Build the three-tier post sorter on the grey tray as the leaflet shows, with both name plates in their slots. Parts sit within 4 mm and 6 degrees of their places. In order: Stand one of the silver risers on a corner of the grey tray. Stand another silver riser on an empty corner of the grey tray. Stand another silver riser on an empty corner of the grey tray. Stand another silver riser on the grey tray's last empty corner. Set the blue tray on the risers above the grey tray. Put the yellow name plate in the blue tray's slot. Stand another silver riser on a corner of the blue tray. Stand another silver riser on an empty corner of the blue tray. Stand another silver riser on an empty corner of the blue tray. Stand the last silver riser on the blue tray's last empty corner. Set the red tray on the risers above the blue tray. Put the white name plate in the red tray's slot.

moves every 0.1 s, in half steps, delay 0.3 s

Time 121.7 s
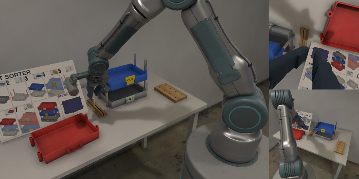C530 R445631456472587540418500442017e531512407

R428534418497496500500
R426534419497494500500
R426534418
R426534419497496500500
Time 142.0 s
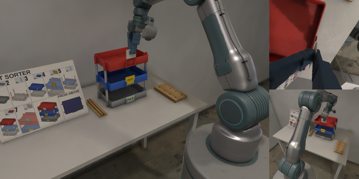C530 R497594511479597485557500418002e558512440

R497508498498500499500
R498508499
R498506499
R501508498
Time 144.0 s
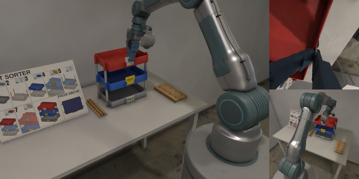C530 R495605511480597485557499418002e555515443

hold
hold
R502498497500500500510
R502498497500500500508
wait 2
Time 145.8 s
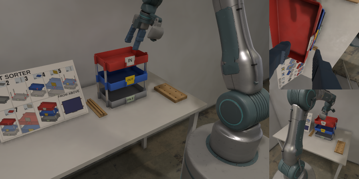C530 R500584504465594504555524420060e570499420

R503494497
R501496498502500501500
hold
R503496497500500500500
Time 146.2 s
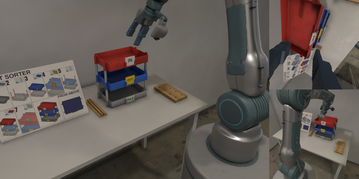C530 R501579502460591511554533422060e573497415

hold
hold
hold
hold
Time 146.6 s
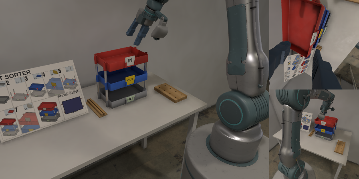C530 R502579502460591511554533422060e573497415

R501498496
hold
hold
R501496498
hold
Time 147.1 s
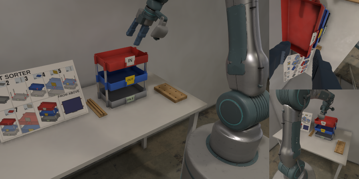C530 R501579502460591511554533422060e573497415

hold
hold
hold
hold
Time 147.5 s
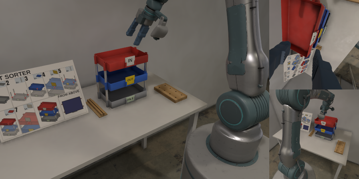C530 R501579502460591511554533422060e573497415

hold
hold
hold
hold
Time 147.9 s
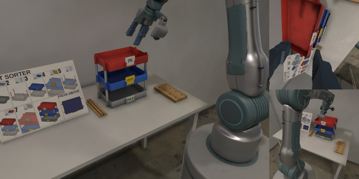C530 R501579502460591511554533422060e573497415

done
